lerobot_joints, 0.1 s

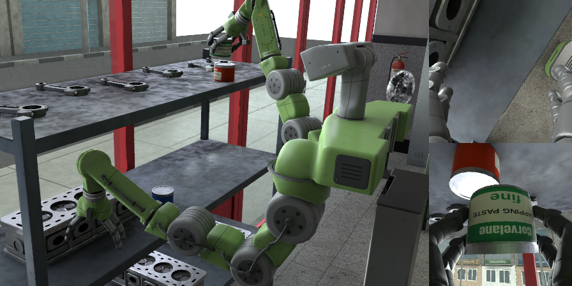R joints 27 102 31 21 132 138 37, 638 -458 1686, 67 -27 -69, 38 92 2, 72, tips 19 -44 147, 18 44 147, -18 42 146, -18 -42 146. L joints 7 28 63 29 137 141 148, 657 217 1197, 19 -17 -97, -90 -43 -11, 126, tips 18 74 147, 18 -74 147, -18 -74 147, -18 74 147. Torso joints 842. Camera -185 1065 1861, 46 -83 -31, -87 -49 3
{"right_j1.pos": 26.7, "right_j2.pos": 101.9, "right_j3.pos": 31.1, "right_j4.pos": 21.0, "right_j5.pos": 131.8, "right_j6.pos": 137.5, "right_j7.pos": 37.0, "right_grip.pos": 57, "right_thumb_x.pos": 18.8, "right_thumb_y.pos": -44.3, "right_thumb_z.pos": 146.6, "right_index_x.pos": 18.4, "right_index_y.pos": 44.1, "right_index_z.pos": 146.6, "right_middle_x.pos": -18.4, "right_middle_y.pos": 41.6, "right_middle_z.pos": 146.5, "right_ring_x.pos": -18.4, "right_ring_y.pos": -41.8, "right_ring_z.pos": 146.4, "left_j1.pos": 6.8, "left_j2.pos": 28.2, "left_j3.pos": 63.1, "left_j4.pos": 28.9, "left_j5.pos": 136.7, "left_j6.pos": 141.3, "left_j7.pos": 147.8, "left_grip.pos": 100, "left_thumb_x.pos": 18.4, "left_thumb_y.pos": 74.0, "left_thumb_z.pos": 146.6, "left_index_x.pos": 18.4, "left_index_y.pos": -74.1, "left_index_z.pos": 146.5, "left_middle_x.pos": -18.4, "left_middle_y.pos": -74.1, "left_middle_z.pos": 146.5, "left_ring_x.pos": -18.4, "left_ring_y.pos": 74.1, "left_ring_z.pos": 146.5, "t1.pos": 842.3}

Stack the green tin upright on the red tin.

{"right_j1.pos": 28.9, "right_j2.pos": 101.8, "right_j3.pos": 27.6, "right_j4.pos": 23.1, "right_j5.pos": 133.3, "right_j6.pos": 134.4, "right_j7.pos": 39.6, "right_grip.pos": 46, "right_thumb_x.pos": 18.5, "right_thumb_y.pos": -31.0, "right_thumb_z.pos": 145.6, "right_index_x.pos": 18.4, "right_index_y.pos": 23.3, "right_index_z.pos": 144.6, "right_middle_x.pos": -18.4, "right_middle_y.pos": 21.1, "right_middle_z.pos": 143.6, "right_ring_x.pos": -18.4, "right_ring_y.pos": -20.8, "right_ring_z.pos": 143.6, "left_j1.pos": 6.9, "left_j2.pos": 28.2, "left_j3.pos": 63.0, "left_j4.pos": 28.9, "left_j5.pos": 136.7, "left_j6.pos": 141.2, "left_j7.pos": 147.8, "left_grip.pos": 100, "left_thumb_x.pos": 18.4, "left_thumb_y.pos": 74.0, "left_thumb_z.pos": 146.6, "left_index_x.pos": 18.4, "left_index_y.pos": -74.1, "left_index_z.pos": 146.5, "left_middle_x.pos": -18.4, "left_middle_y.pos": -74.1, "left_middle_z.pos": 146.5, "left_ring_x.pos": -18.4, "left_ring_y.pos": 74.1, "left_ring_z.pos": 146.5, "t1.pos": 842.4}
